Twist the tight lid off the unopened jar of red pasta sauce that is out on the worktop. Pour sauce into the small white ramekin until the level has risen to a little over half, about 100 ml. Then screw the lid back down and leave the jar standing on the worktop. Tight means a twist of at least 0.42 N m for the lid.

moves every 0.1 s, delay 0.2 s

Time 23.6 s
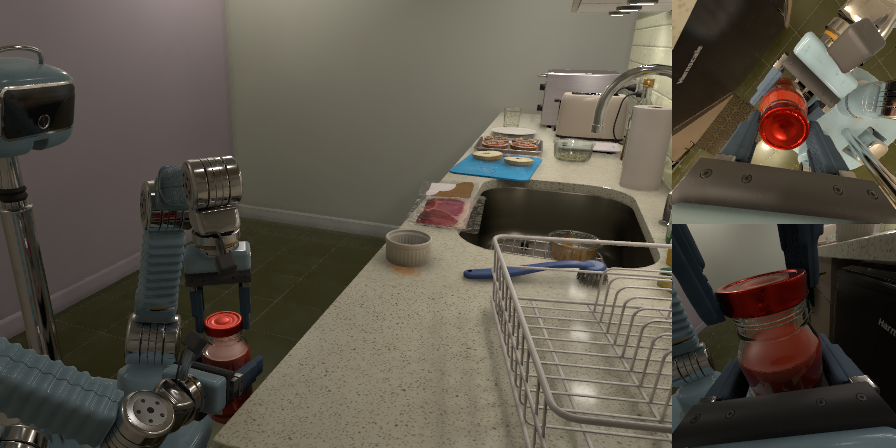C519 R457625439536517592593500464079e364578382 L454605433500600500401500484059e416576497

L495493548
R501493503500501500500 L494496558
R504488505500502500500 L494497562
R509479509500505500500 L495498561
R514471512500507499500 L495499562
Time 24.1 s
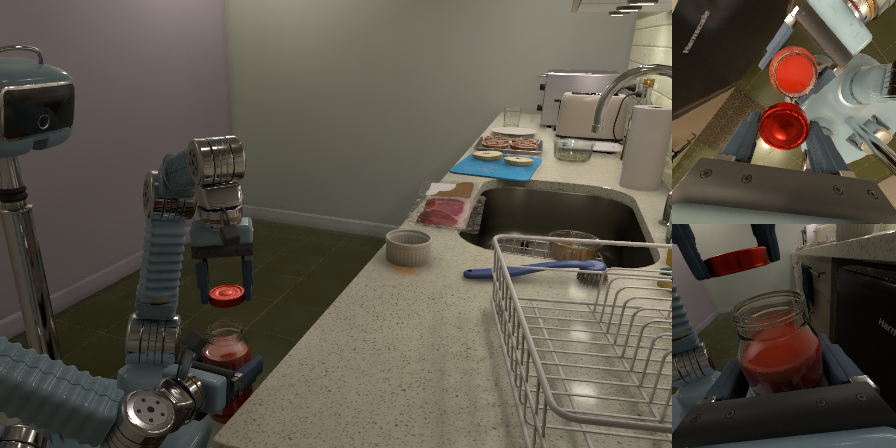C519 R457624439536518591593501463079e364578382 L453601453500600499401500484059e412575518

R519461517500510499500 L494499562
R524454520500512500500 L494498562
R526449522500514500500 L494498559
R528447523501515500500 L495498555
R530447523501515499500 L495498543
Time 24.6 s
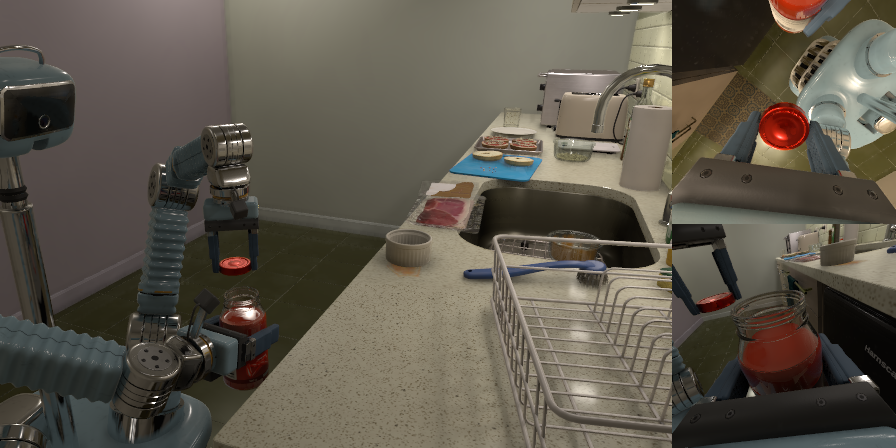C519 R467608447549518585587500450079e361578383 L451601483500600499401500484059e406579541

R532449522500515499500 L497498529
R535451521500515499500 L498499514
R538453520500516499500
R541458518499515498500
R543462517497514496500
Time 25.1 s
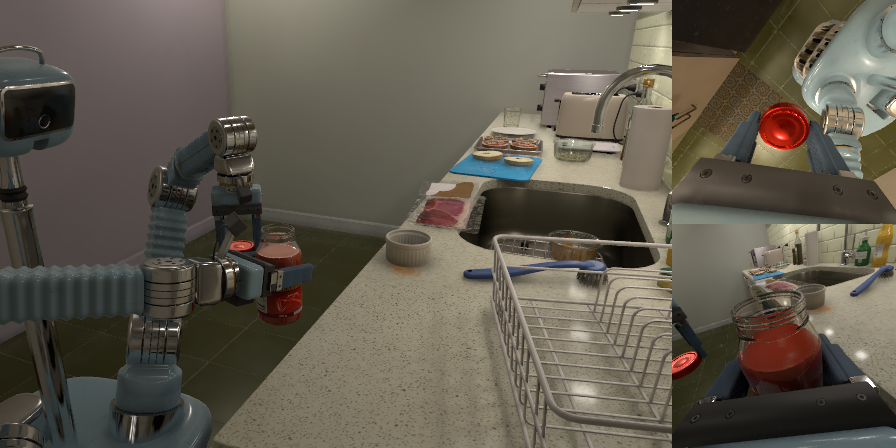C519 R483585457569518570572500430079e370576388 L450602499500600499401500484059e403583549

R543469515494513493500
R544473514491512491500
R543480511487511490500e527499545
R543485509485510490500e527502547
R542490508483509490500
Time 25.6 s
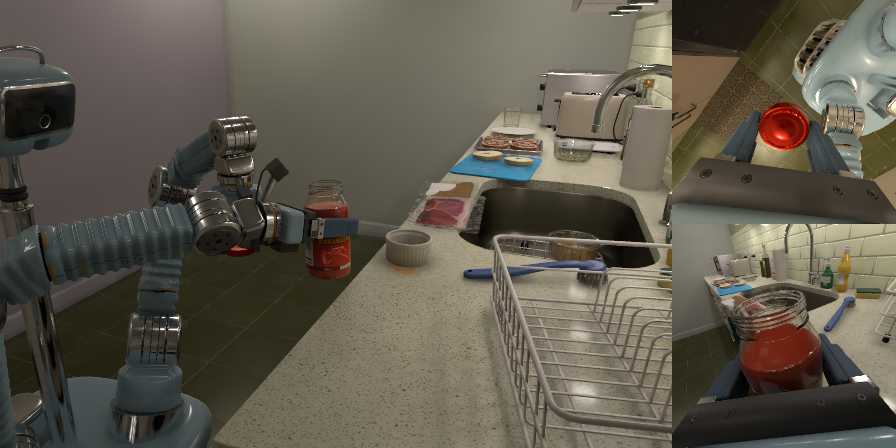C519 R505571465583518552555487417079e386575403 L450602499500600500401500484059e403583549

R543493506483509490500
R544497506482508491500
R544500506481508491500
R542503504481508492500
R539505503482508493500
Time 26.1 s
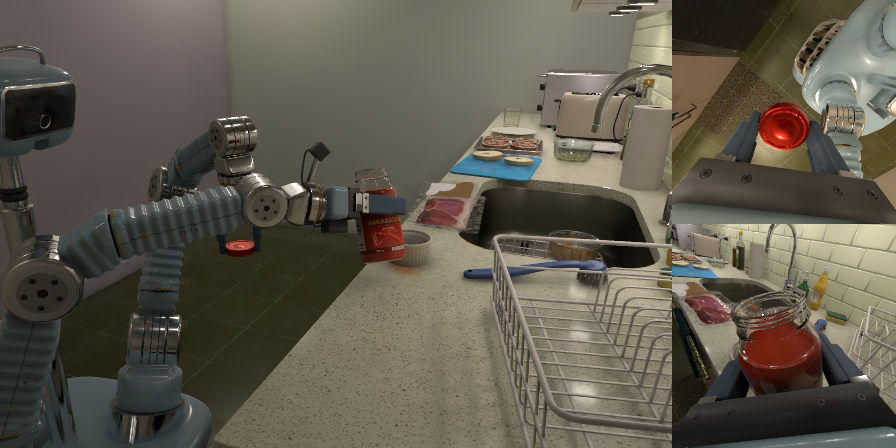C519 R527569469592519535539456419079e402581424 L450602499500600500401500484059e403583549

R533506502485507495500
R527505501487506496500
R518503500490504496500
R511501500493503497500
hold
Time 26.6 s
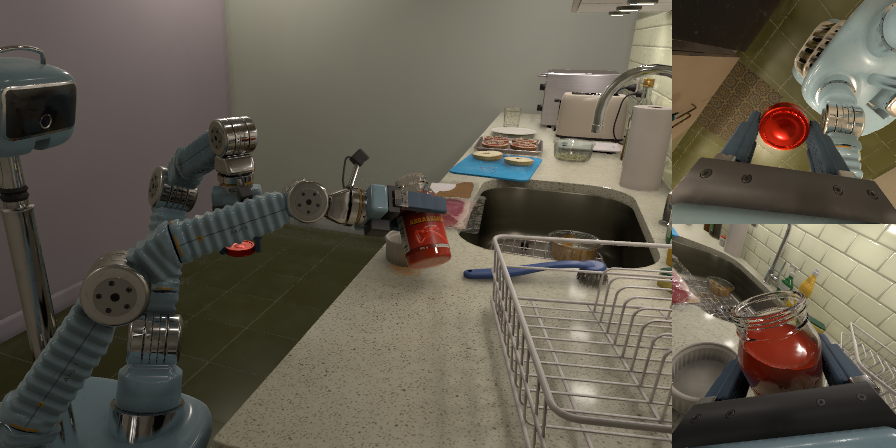C519 R544573470596518519526434430079e417592436 L450602499500600500401500484059e403583549

R500498499
hold
hold
hold
hold
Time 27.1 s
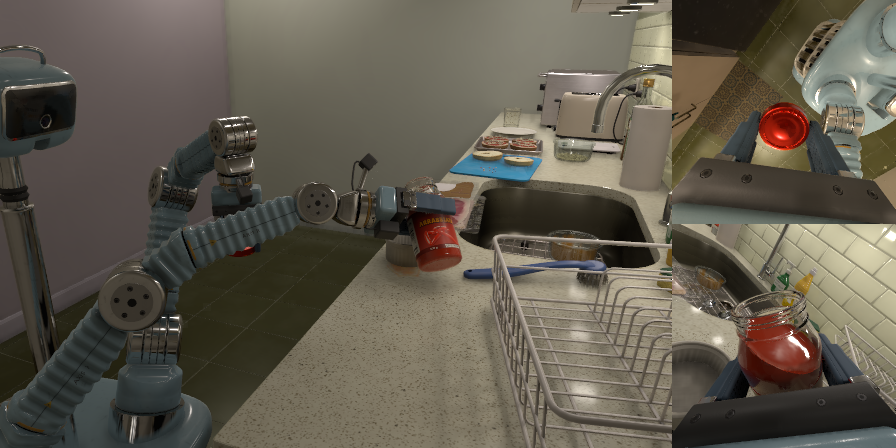C519 R546574471597517516524430432079e418594437 L450602499500600500401500484059e403583549

hold
R497496498 L498498498
hold
R497495498
hold
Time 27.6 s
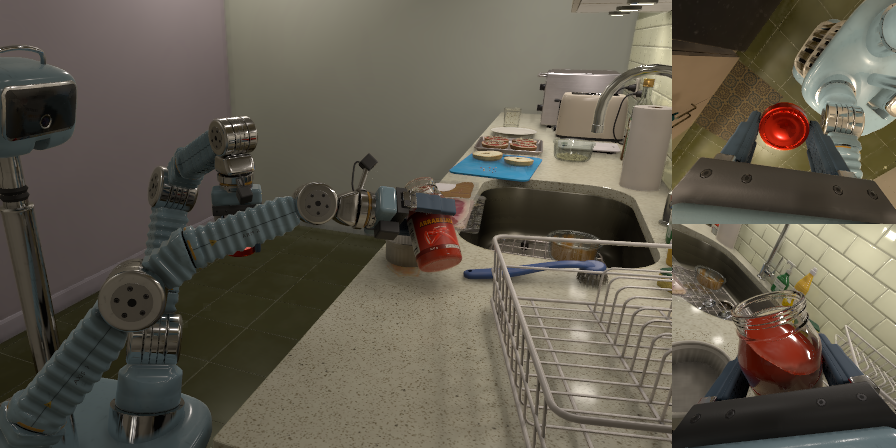C519 R546574470597517516524431432079e418593437 L450601499500600500401500484059e403583549

hold
hold
hold
hold
R498497499
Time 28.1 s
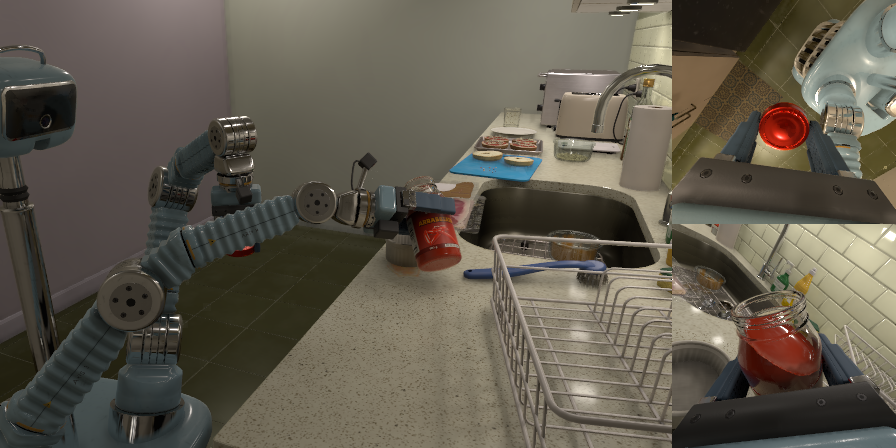C519 R546574470597517516524431432079e418593437 L450601498500600500401500484059e403583549

hold
hold
R498497499
hold
hold
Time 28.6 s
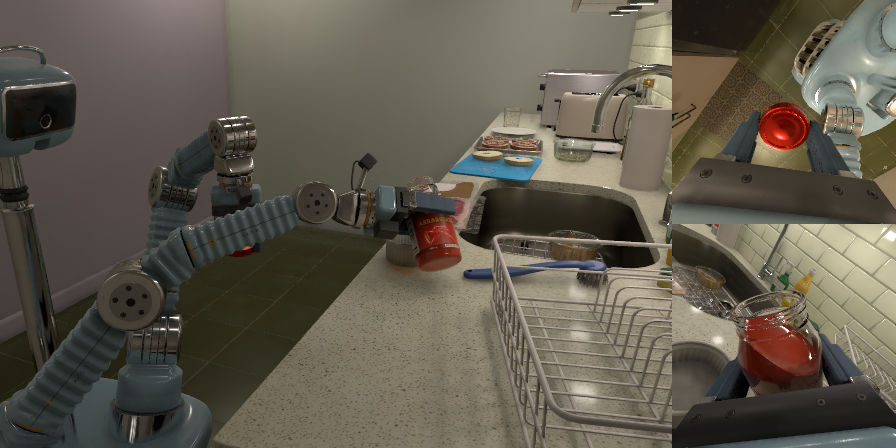C519 R546574470597517516524430432079e418593437 L450601498500600500401500484059e403583549

R498497498497500499500
R498498498495499499500
R499500497491498498500
R499502496488498498500
R499503495485497497500
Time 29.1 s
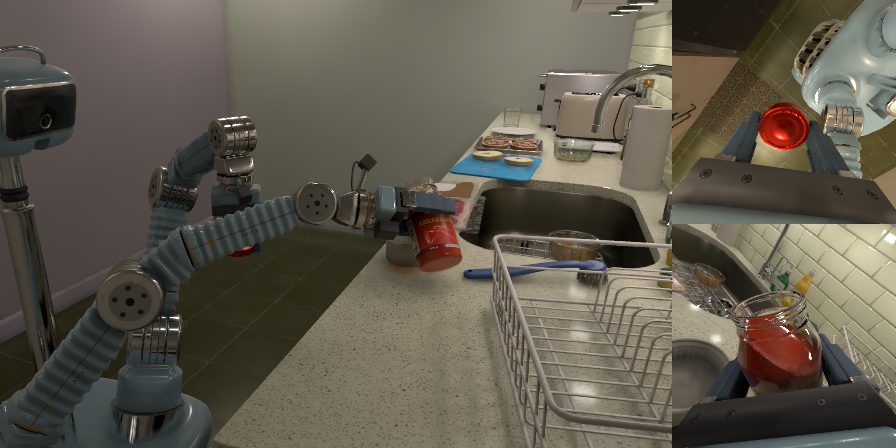C519 R546574470597517516524428435079e418593436 L450601498500600500401500484059e403583549

R499504496484497497500
R499505496484497497500
R500505498484497497500
R499504498485497497500
R499504499485498497500
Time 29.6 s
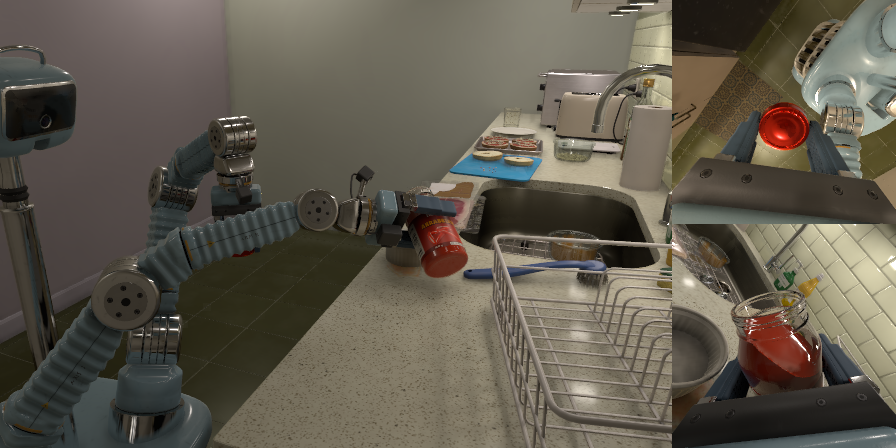C519 R546577468597518517523414455079e417592435 L450601498500600500401500484059e403583549

R499502500485498497500
R499499501485497497500
R500497500489498497500
R499495499492498498500
R498495500
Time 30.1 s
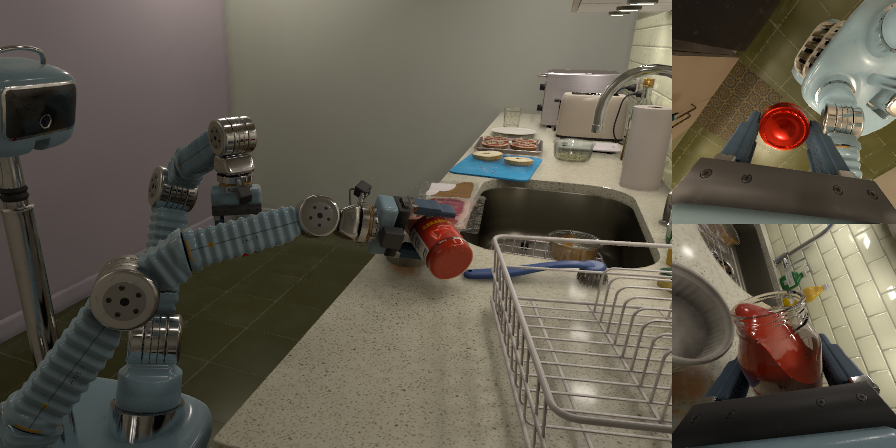C519 R547580469597518517521404481079e417591434 L450601499500600500401500484059e403583549

hold
hold
hold
hold
hold
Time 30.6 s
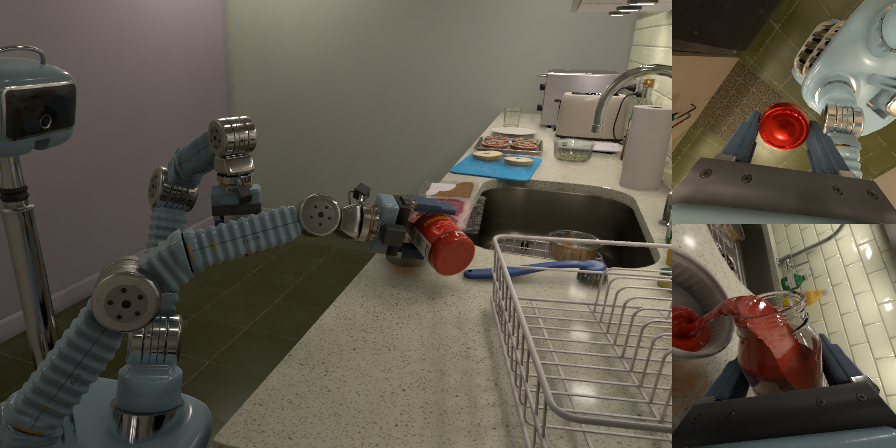C519 R547579469597518517520403486079e417592434 L450601498500600500401500484059e403583549

hold
R498497499499500499500
hold
hold
hold
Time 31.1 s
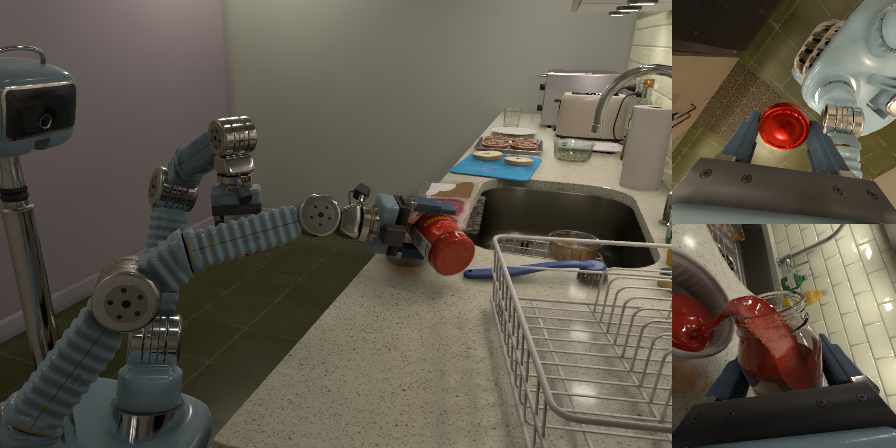C519 R547579469597518517520403486079e417591434 L450601498500600500401500484059e403583549

hold
hold
hold
hold
hold
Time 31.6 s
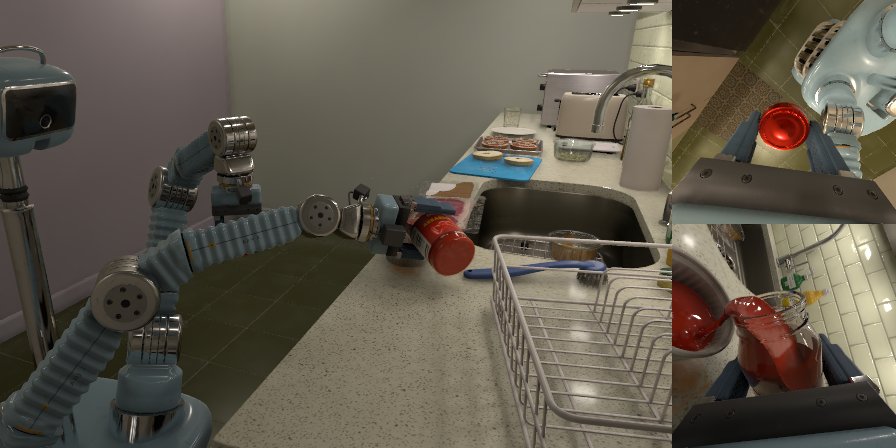C519 R547579469597518517520403486079e417591434 L450601498500600500401500484059e403583549

hold
hold
hold
hold
hold
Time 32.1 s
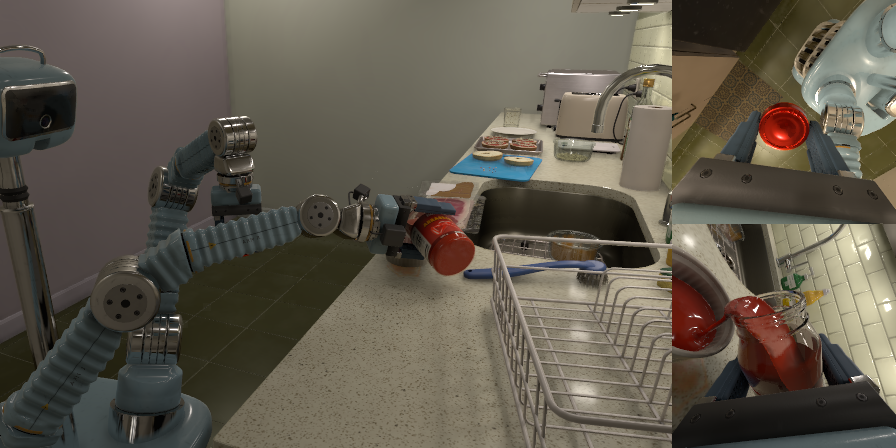C519 R547579469597518517520403486079e417591434 L450601498500600500401500484059e403583549

hold
hold
hold
hold
hold
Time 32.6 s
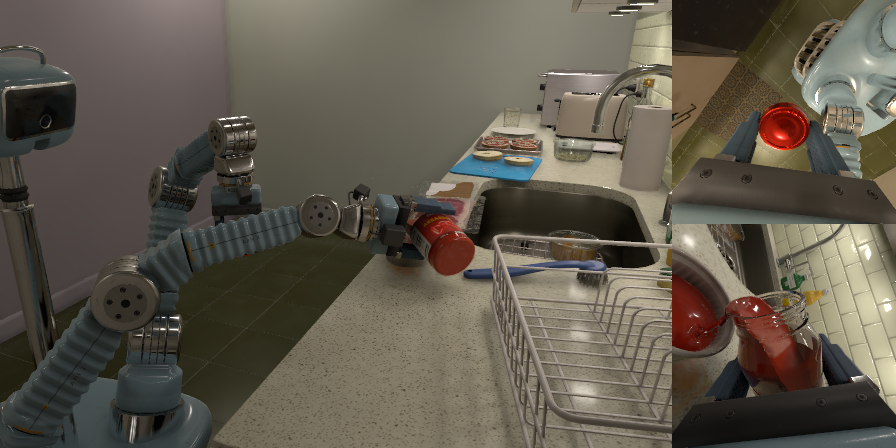C519 R547579469597518517520403486079e417591434 L450601498500600500401500484059e403583549

hold
hold
hold
hold
hold
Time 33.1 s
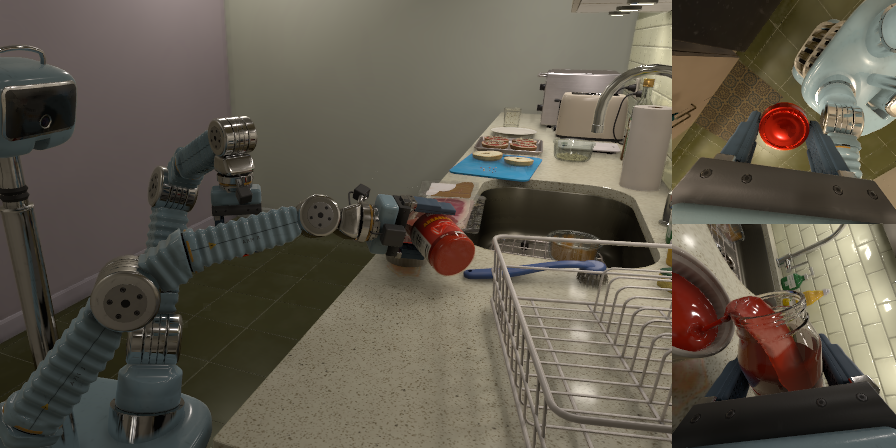C519 R547579469597518517520403486079e417591434 L450601498500600500401500484059e403583549

hold
hold
hold
hold
hold
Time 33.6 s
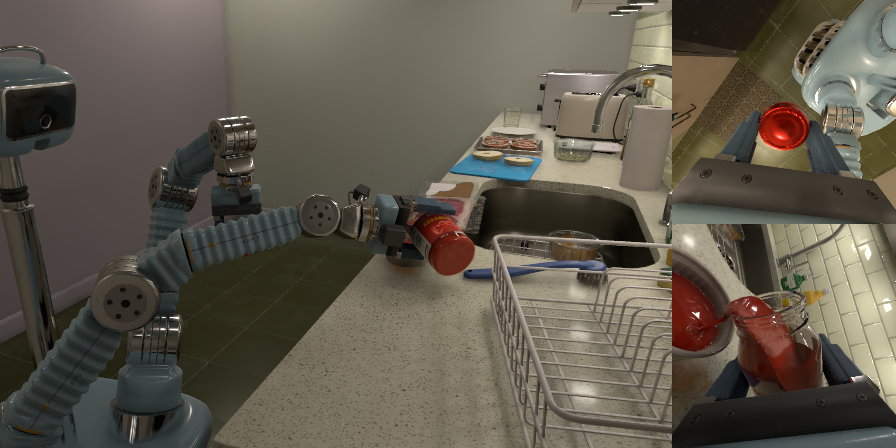C519 R547579469597518517520403486079e417591434 L450601498500600500401500484059e403583549

hold
hold
hold
hold
R498499499503501500500
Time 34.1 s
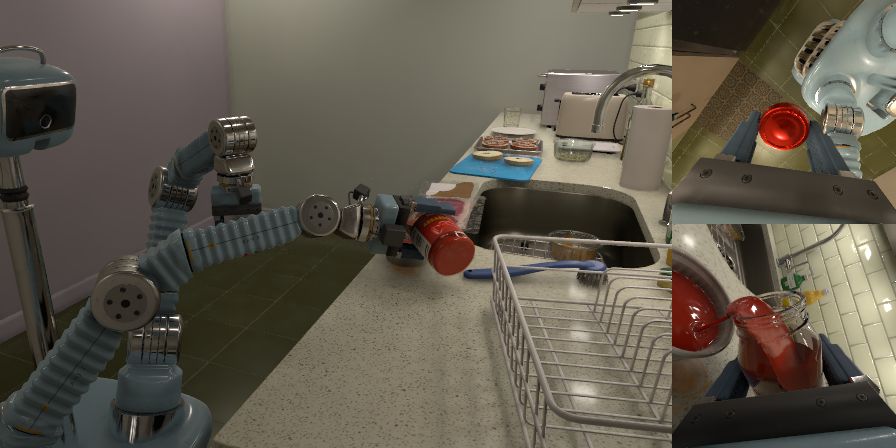C519 R547579469597518517520403486079e417591434 L450601498500600500401500484059e403583549

R498500499507502501500
R498498498511502502500
R497495498513502503500
R497491498515503503500
R497489499515503502500
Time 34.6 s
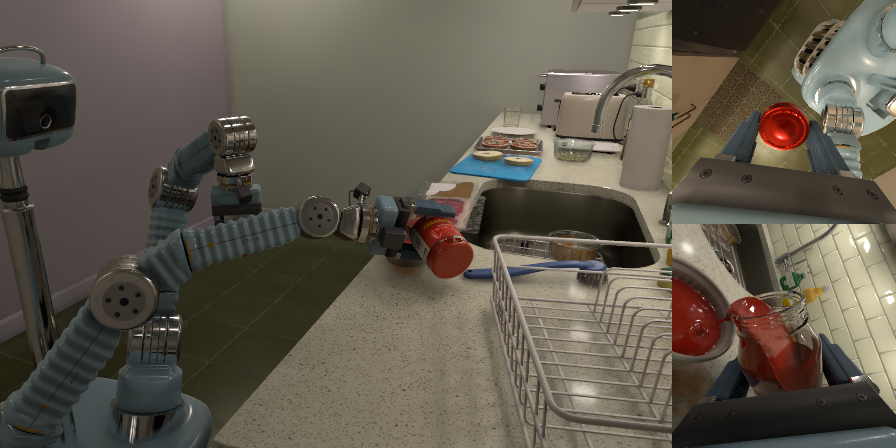C519 R547580468597518517521406475079e416591434 L450601498500600500401500484059e403583549

R497489499513503501500
R497492499509502501500
R497494499505501501500
hold
hold
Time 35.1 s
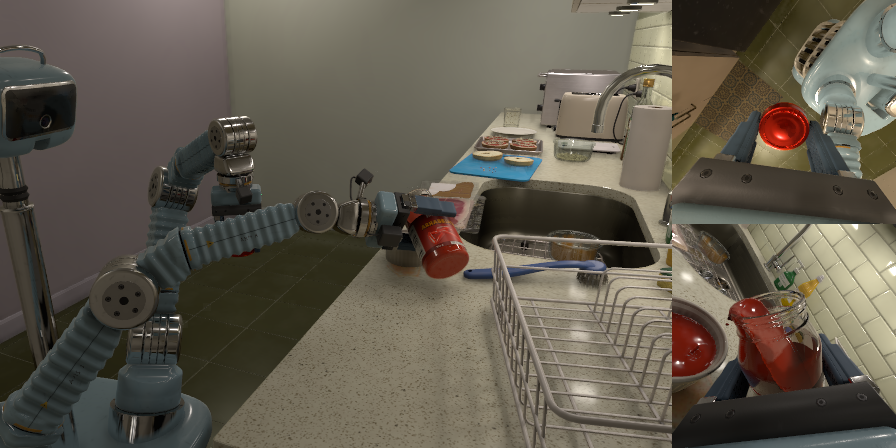C519 R546577468597517516523414454079e416592435 L450601498500600500401500484059e403583549

hold
hold
hold
hold
hold
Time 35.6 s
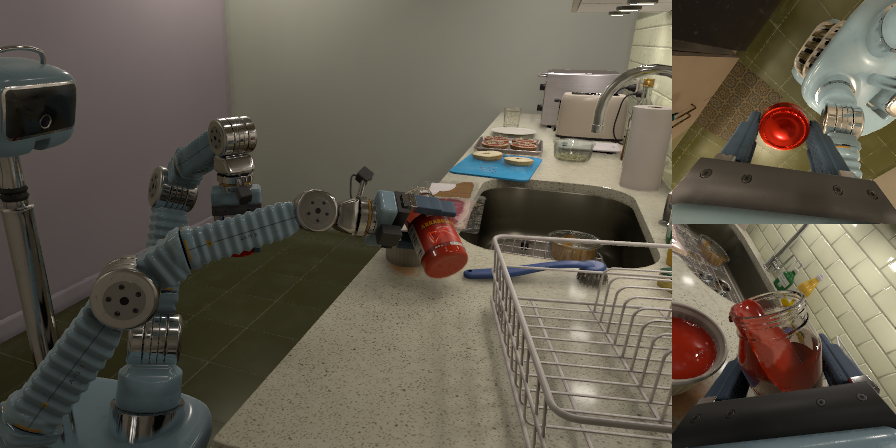C519 R546577468597518516523415454079e416592435 L450601498500600500401500484059e403583549

hold
hold
hold
hold
hold
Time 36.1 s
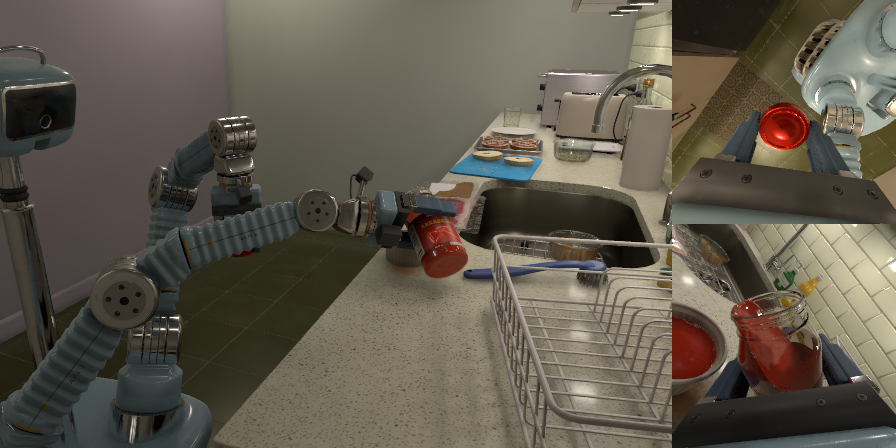C519 R546577468597518516523415454079e416592435 L450601498500600500401500484059e403583549

hold
hold
R498496500502500500500
R498495500504501500500
R498493500507501501500
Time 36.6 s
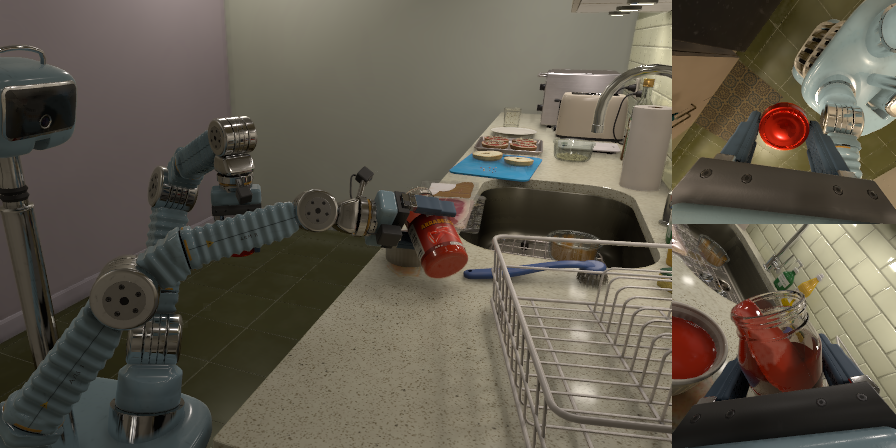C519 R546577468597518516523415454079e417592435 L450601498500600500401500484059e403583549

R497492501509502501500
R493490500513502502500
R488489501517501503500
R480487499519499504500
R473488498519498504500
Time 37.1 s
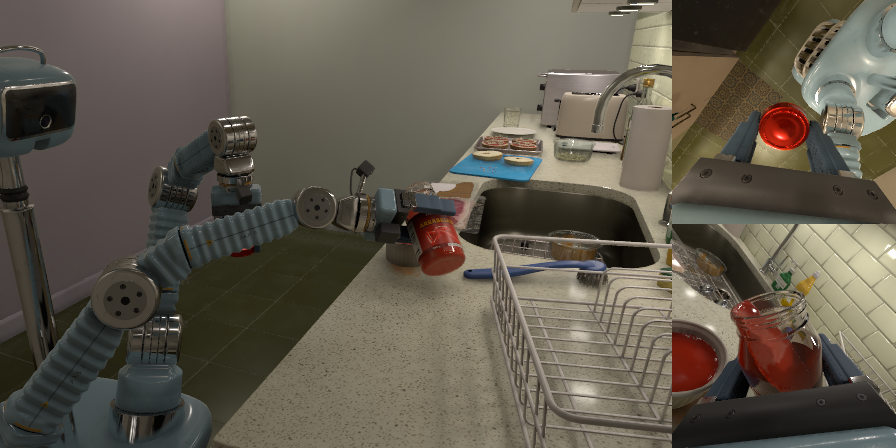C519 R545575469597517517524424439079e415591435 L450601499500600500401500484059e403583549

R465488496518496504500
R459490495518495505500
R456491494518493506500
R455493495518493507500
R456495494518493507500
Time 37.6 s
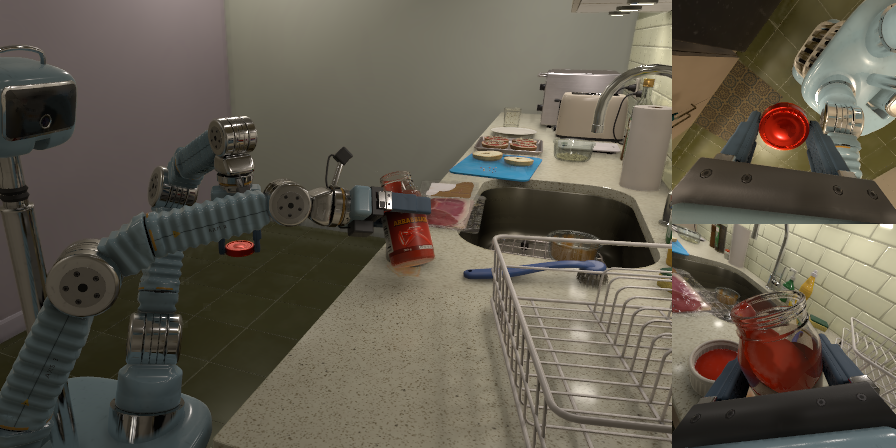C519 R532571468595517526531447421079e403582428 L450601498500600499401500484059e403583549

R456497493518493508500
R457500492517492509500
R457503491516491509500
R457508489513490508500
R456513488511489507500
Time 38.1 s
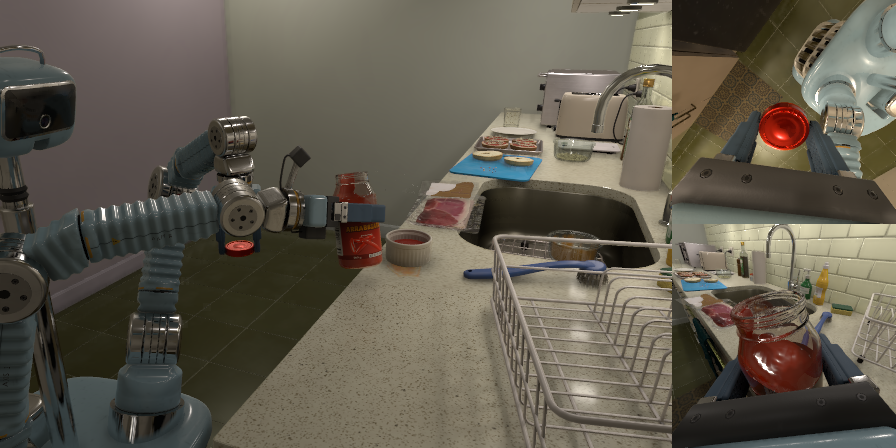C519 R509570465588517545547481414079e383574406 L450601498500600499401500484059e403583549

R455519485507488506500
R454525483504486504500 L499498499
R455531481502484502500 L499498494
R458536481501483501500 L500499487
R462540480500484500500 L501499475
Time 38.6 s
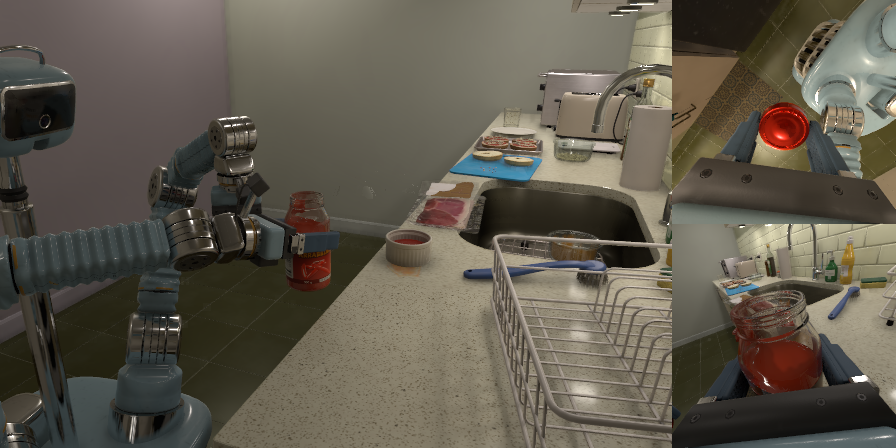C519 R487580459575518563565499424079e369576388 L450601498500600499401500484059e403582549

R465543478500484499500 L502499464
R468545478500484499500 L503498454
R470546477500484500500 L504498447
R472546478499485500500 L504499445
R474545478499486500500 L504499444
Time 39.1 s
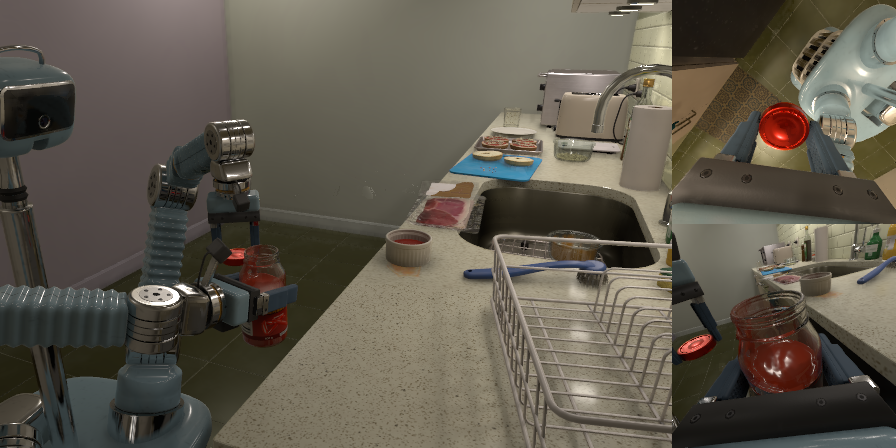C519 R471599450558517580581500441079e360579382 L451601485500600500401500484059e406579540

R477539482500487500500 L504499444
R481532485500489500500 L504499444e511495451
R486522490500492500500 L504499444e510497449
R491513494500495500500 L503499446
R495505497 L504499451
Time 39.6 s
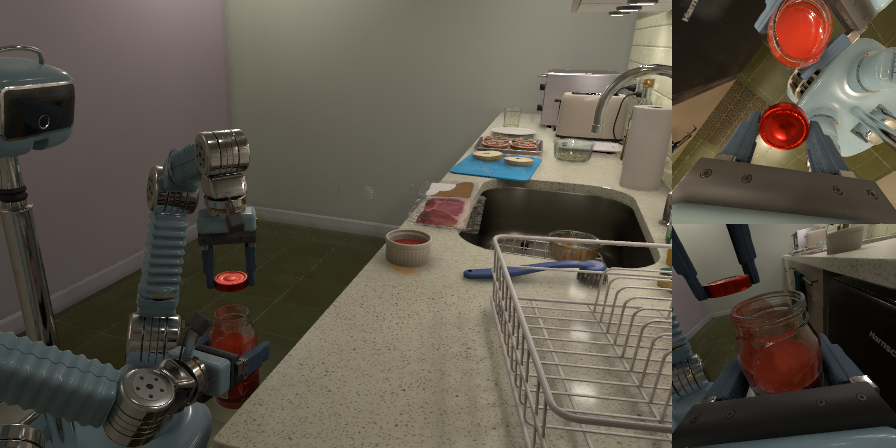C519 R459622440539517591592500461079e363579381 L453601455500600500401500484059e413575513

L503499458
L502499469
L501499480
L500499491
hold
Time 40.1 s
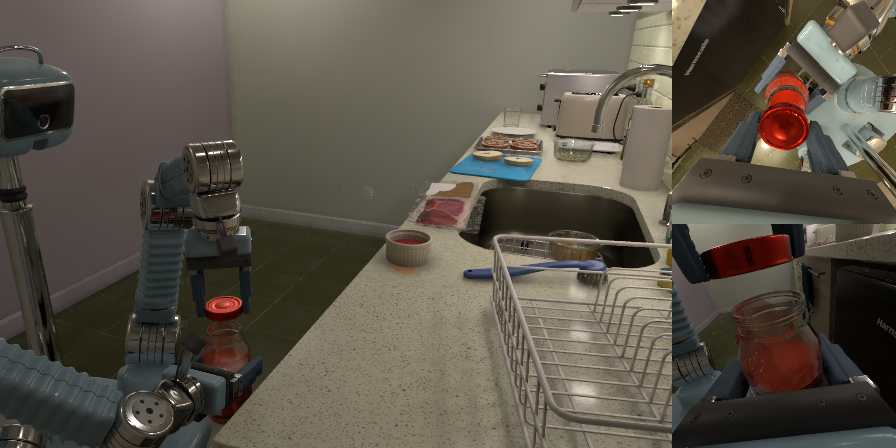C519 R457624438536517592593500464079e364579381 L454601433500600500401500484059e416577495

hold
hold
hold
hold
R500499502 L500498502
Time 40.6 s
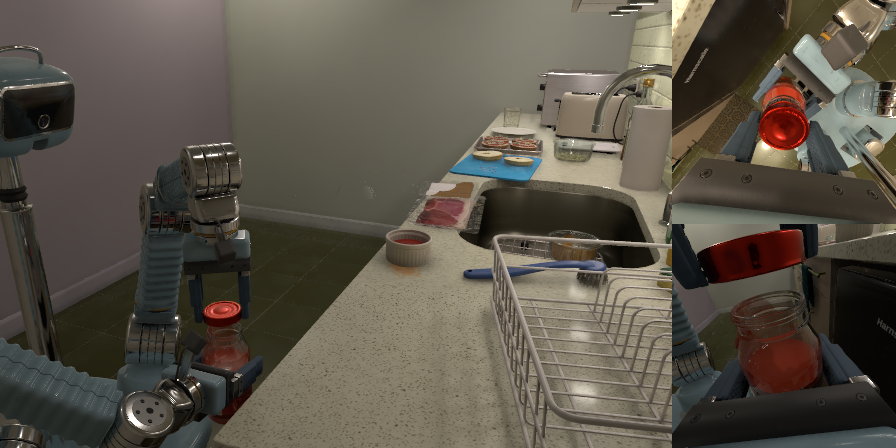C519 R457624438536517592593500464079e364579381 L454601432500600500401500484059e416577494

R501499503 L500498503
hold
hold
hold
L500503501
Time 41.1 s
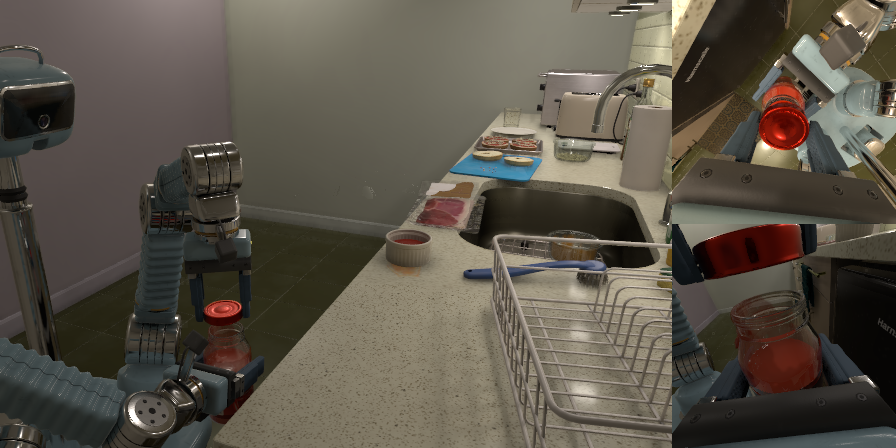C519 R457625439536517592593500464079e365578382 L454601432500600500401500484059e416577494

L501508501501500501500
L501510502
L500510501
L499508501
L499507501
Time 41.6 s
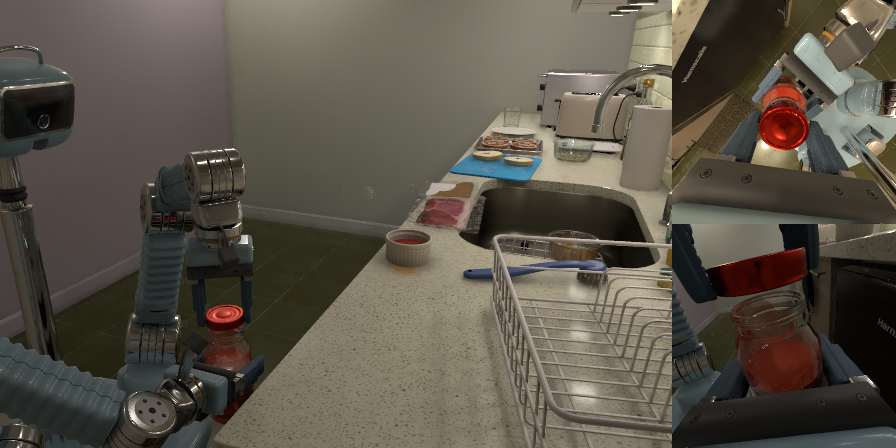C519 R457625439536517592593500464079e365578382 L455604433499600501401499484059e417577495

L499505501
L500503501
hold
hold
L499499501
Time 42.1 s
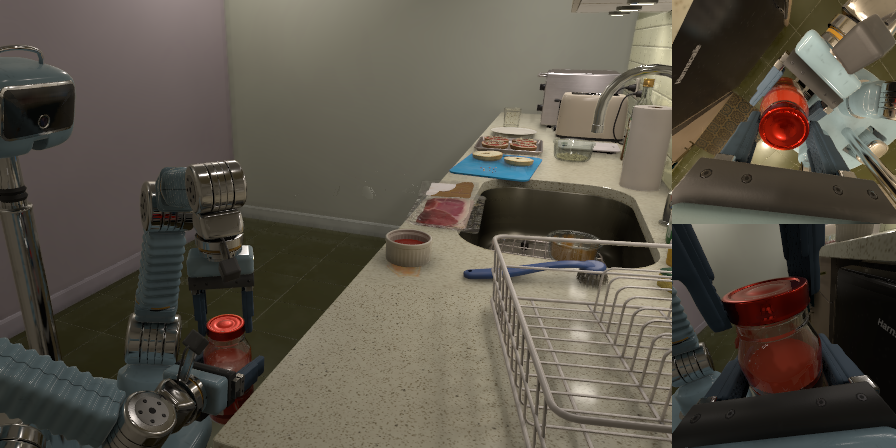C519 R457625439536517592593500464079e365578381 L455608433499600501401499484059e416576497

hold
hold
hold
L499501501
L499503501500501500500
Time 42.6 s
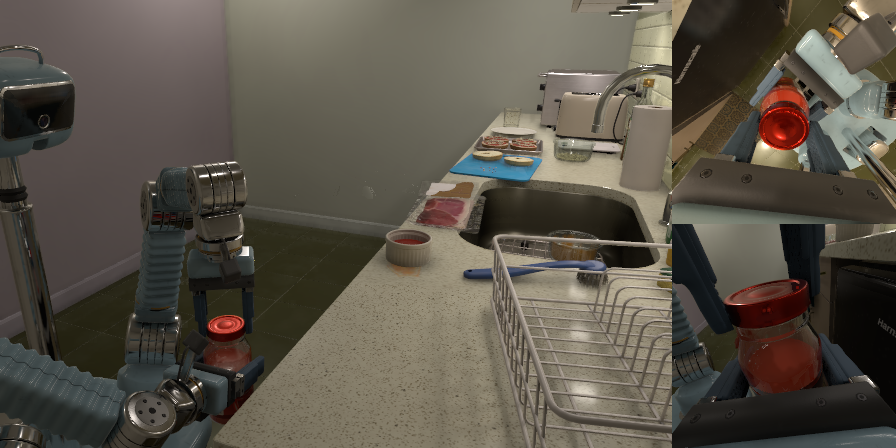C519 R457625439536517592593500464079e365578382 L455608433499600501401499484059e416576497

L499503501500505500500
L500501501500510499500
L500500500500515499500
L500500501500520500500
L500501501500529500500
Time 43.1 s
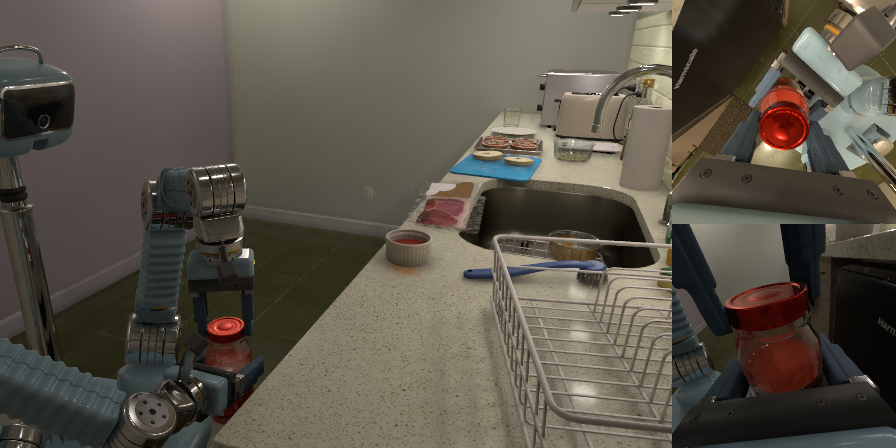C519 R457625439536517592593500464079e365578382 L455609433500600500400500493059e416576498

L500501501500539500500
L500501500500548499500
L500501500500555499500
L500501500500559500500
L500501500500560500500
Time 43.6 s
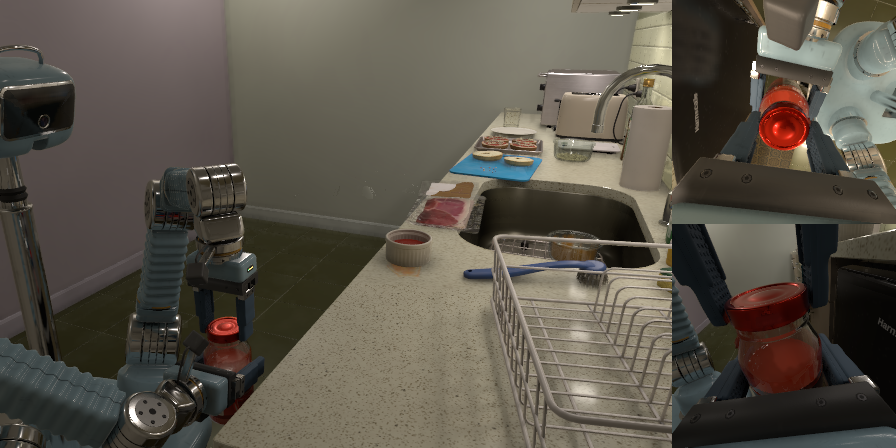C519 R457625439536517592593500464079e365578382 L455609433500600500414500551059e418576498

R499497501500500500500 L500501500500560500500
L500501500500560499500
L500501500500559499500
L500501500500560499500
L500501500500560499500
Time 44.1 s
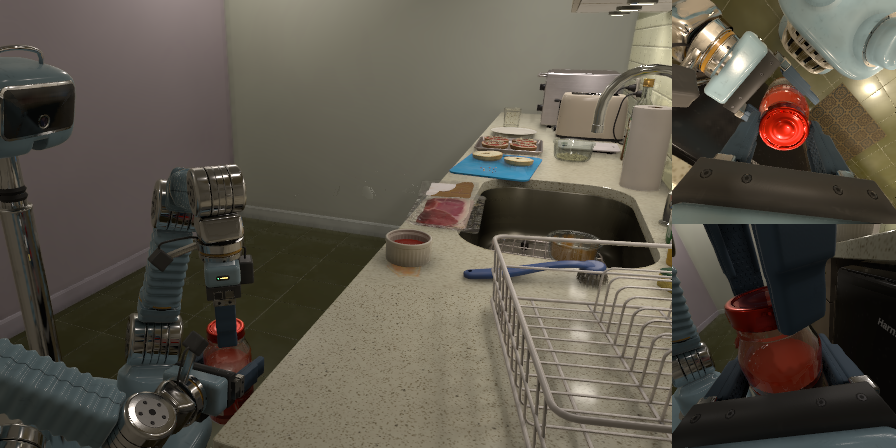C519 R457625439536517592593500464079e365578382 L455609432500600500487500599059e421577499

L500501500500560499500
L500500500500560499500
L500500501500561499500
L500501501500561499500
L500501501500559499500
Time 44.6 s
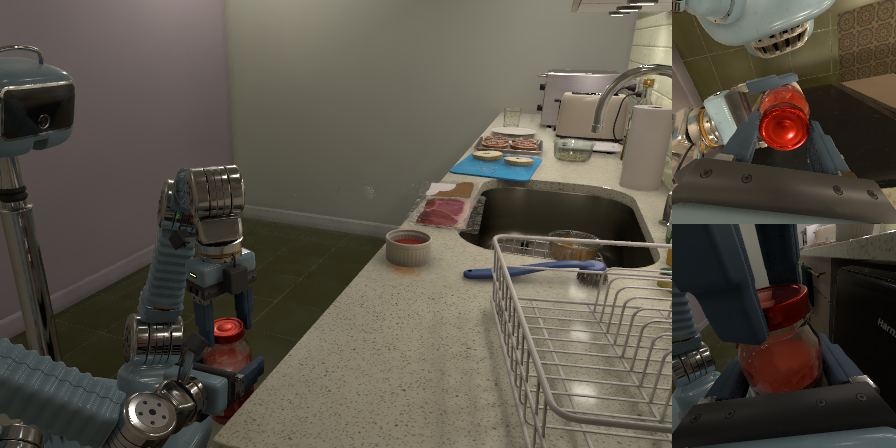C519 R457625439536517592593500464079e365578382 L455609432500600500583500556059e424578501

L500501500500560499500
L500501500500560499500
L500501501500560499500
L500500501499559499500
L500500501499555499500
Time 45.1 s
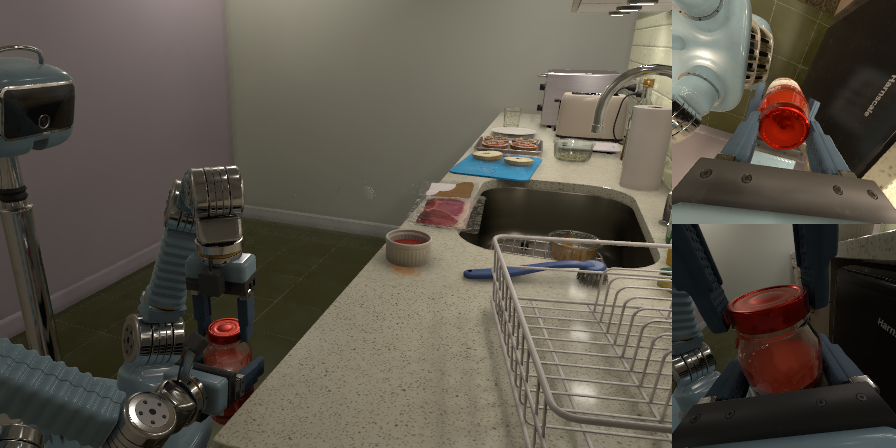C519 R457625439536517592593500464079e365578382 L455610432499600500595501469059e426579501

L500500501499549499500
L500501501499540499500
L500501501499531499500
L500500500500522499500
L500500500500516499500
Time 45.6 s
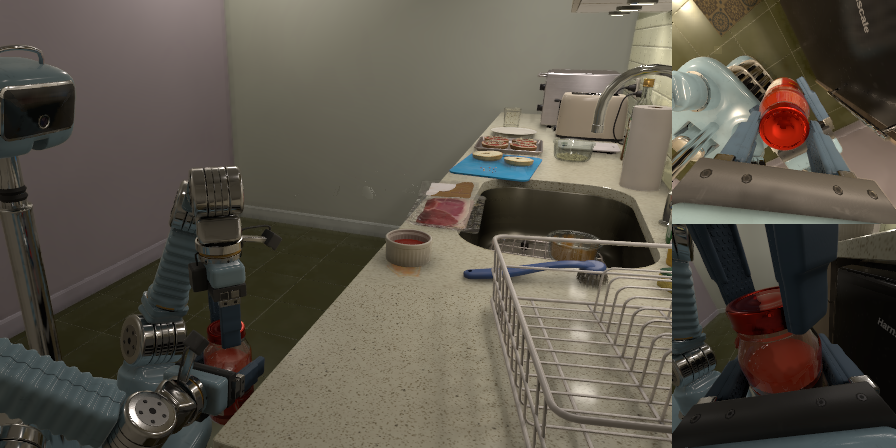C519 R457625439536518592593500464079e365578382 L455610432499600500533500406059e429580503

L500500500499511499500
L500500501499508500500
L500500501499506500500
L500500500500506499500
L500500500500506499500
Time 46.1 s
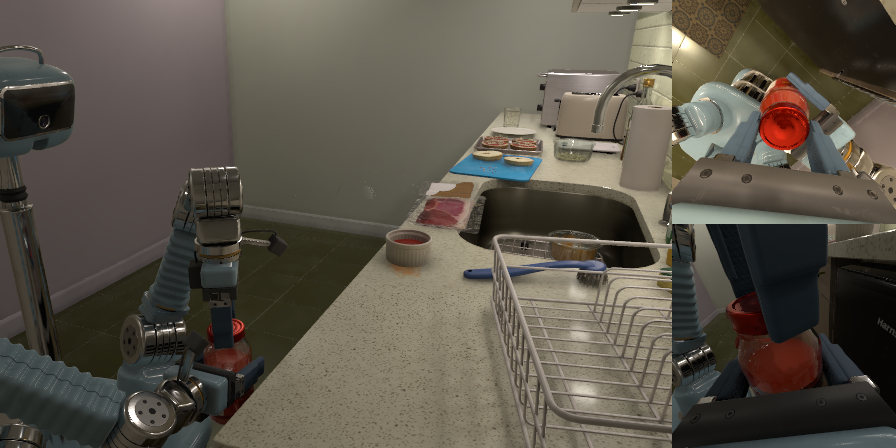C519 R457625439536518592593500464079e365578381 L454610432499600500511500401059e430580503

L500500500499507499500
R499498501500499500500 L499499501500499500500
hold
hold
hold
